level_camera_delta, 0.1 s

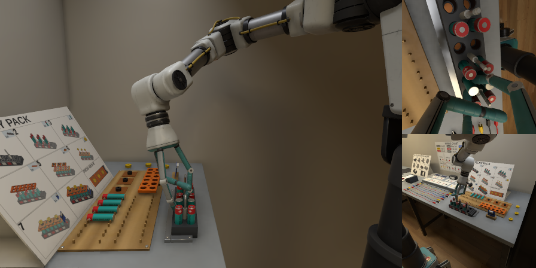R -46 291 512, 28 94 -20, 74 -34 -58, 41, tips 0 53 154, 13 5 202, -13 4 201. Base. Camera 351, 1 21 98, 100 -5 0

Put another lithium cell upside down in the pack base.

R500500500500500500501t500500500i506503500m494503500 B500500500
